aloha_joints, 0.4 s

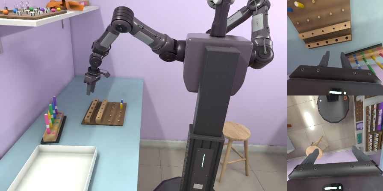R joints 144 1 -132 118 -32 33 -158, 375 -4 243, 0 0 -100, 0 100 0, 110. L joints 44 138 -91 107 -41 11 149, 89 678 175, 3 20 -98, -98 18 0, 36. Torso joints 770. Base. Camera -1087 207 730, 90 11 -42, 14 -99 5
[0.770, 2.413, -1.587, 1.872, -0.716, 0.195, 2.592, 0.33, 2.519, 0.026, -2.311, 2.052, -0.558, 0.577, -2.751, 1.00, 0.770, 0.000, 0.000, 0.000]

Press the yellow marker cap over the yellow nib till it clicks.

[0.768, 2.332, -1.507, 2.063, -0.743, 0.026, 2.686, 0.33, 2.519, 0.025, -2.311, 2.052, -0.558, 0.577, -2.751, 1.00, 0.770, 0.000, 0.000, 0.000]
